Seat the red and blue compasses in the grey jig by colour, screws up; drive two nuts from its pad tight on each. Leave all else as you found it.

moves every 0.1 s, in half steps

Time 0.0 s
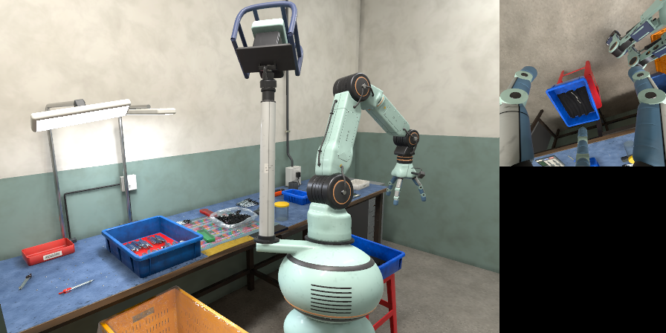C511 R661600581501600500402501520142t500418647i571541647m429541647e594489551

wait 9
R499498502t500501500i499500500m501500500
R494494511502502501500t500512500i490494500m510494500
R485484521502504504500
R470468540504508508500t500510499i491495499m509495499
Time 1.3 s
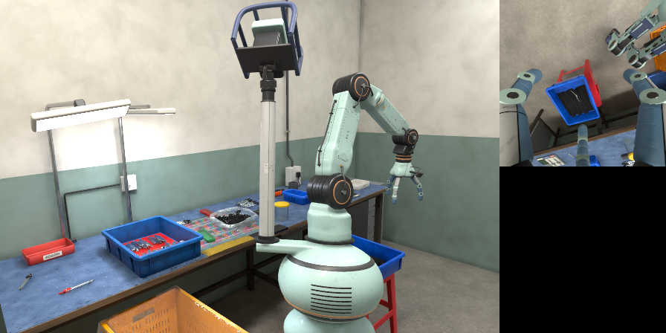C511 R659598583500600501402499522128t500428647i562536647m438536647e593489551

R453450560505510509500t500507499i491495499m509495499
R436436572507512514500t500506500i490495500m510495500
R423428574506514518500t500505500i490494500m510494500
R415422572505514519500t500506500i489494500m511494500
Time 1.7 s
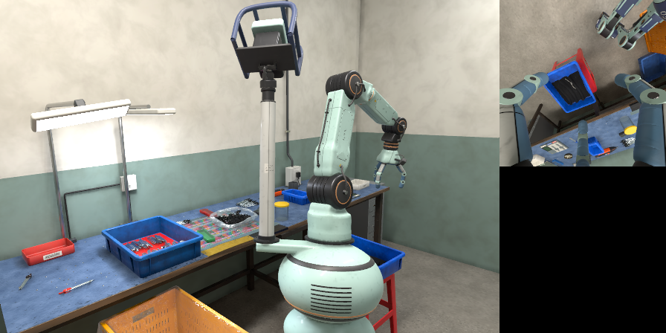C511 R645585597491599505405490530106t500436647i552530647m448530647e586487550

R411420567503512521500t500507500i490494500m510494500
R406416560503510521500t500508500i490494500m510494500
R404416550502508523500t500509500i490494496m510494496
R400414539499506523500t500509500i490494492m510494492
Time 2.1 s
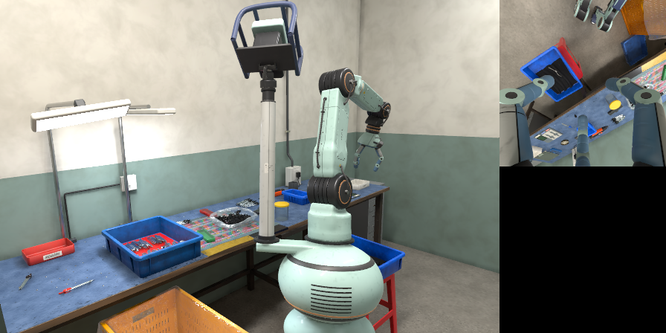C511 R625567610477597508411476538081t500445647i539523646m461523646e579485546

R398414530498506522500t500509500i488493487m512493487
R395412520498504522500t500511497i490494490m510494490
R395410512495502522500t500512492i491495494m509495494
R398410501492500522500t500512489i497498498m503498498
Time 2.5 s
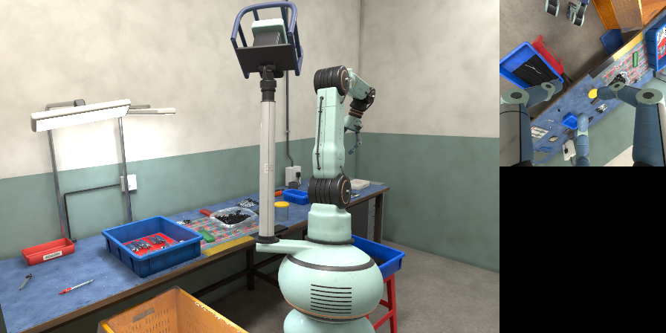C511 R602548615464593507416465541051t500459643i526515633m474515633e573483541

R400410493491498521500t500512489i497498499m503498499
R412418484492498516500t500510494
R427432481493498515500t500506498
R449454484493498512500t500500503i491495496m509495496
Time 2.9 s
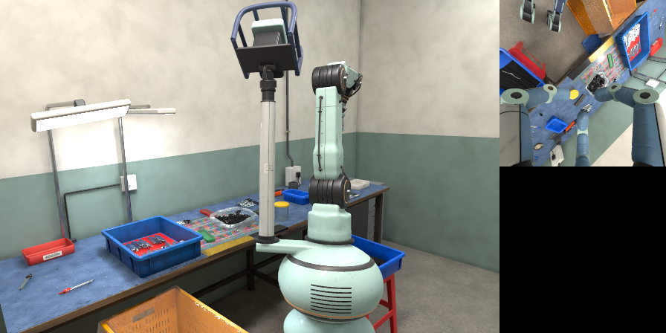C511 R582530611454589501420458543038t500472633i523513633m477513633e570482535

R472474490496498507500t500494503i499500500m501500500
R488488495t500499499
Rt500504497
R500500500499500502500
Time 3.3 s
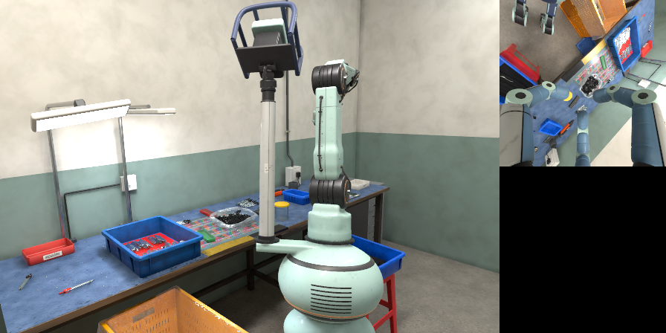C511 R578526610451587499421456543037t500471634i522513632m478513632e569482534

hold
hold
B498499499
B494495496
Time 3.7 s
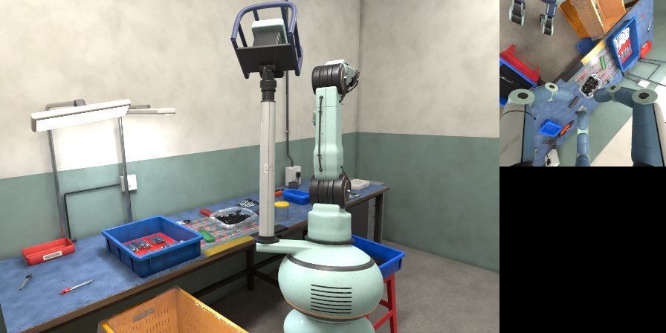C511 R578527610451587498421456543036t500474633i522513632m478513632e570482534

B488489491
B481483487
B474478483
B469474479
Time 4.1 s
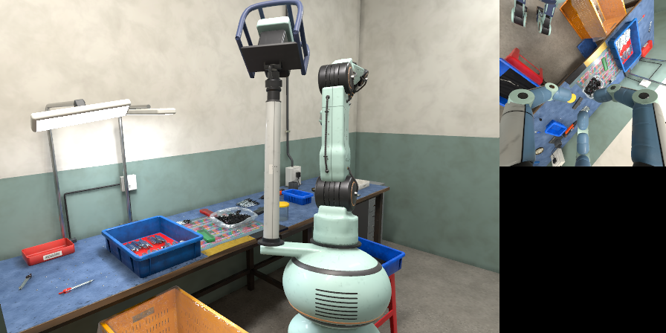C511 R586527601451587500423456546036t500474633i522513632m478513632e575482525

B465471476
B462469475
B459466473
B459466472
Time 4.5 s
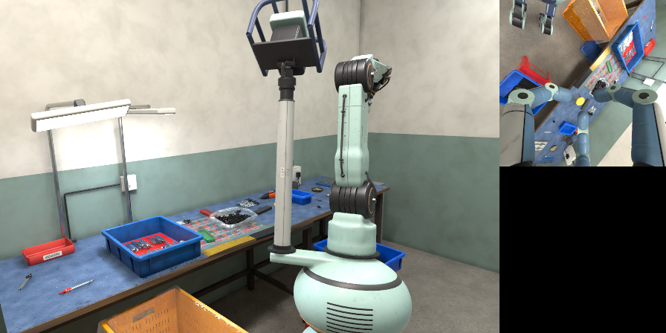C511 R601527580451587504427456552036t500474633i522513632m478513632e584482506

B459466472
B460466473
B462468475
B466472477
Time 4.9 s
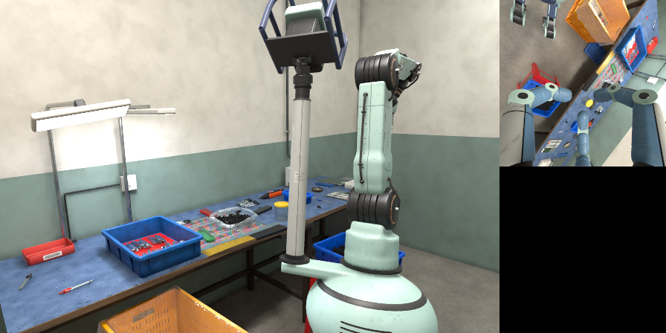C511 R616526556451587508431456558036t500474633i522513632m478513632e592482484

B470476479
B476480483
B482484488
B488490492
